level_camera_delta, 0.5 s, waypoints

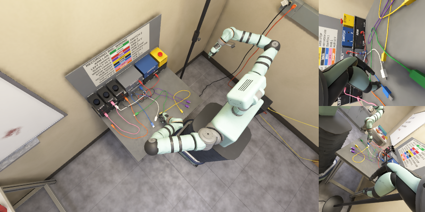R 471 1067 819, 0 100 0, -84 0 -54, 13, tips 12 21 105, 13 57 105, 5 36 62. L 78 1237 346, -51 85 -14, 26 0 -97, 13, tips 13 -22 104, 13 -57 106, 6 -37 62. Base. Camera 1304, 5 94 34, 100 -6 0

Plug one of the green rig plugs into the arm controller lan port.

R501501501500500500501t500500500i500501500m500500500 L525495488498430503500t500501499i500500500m500500500 B500500500
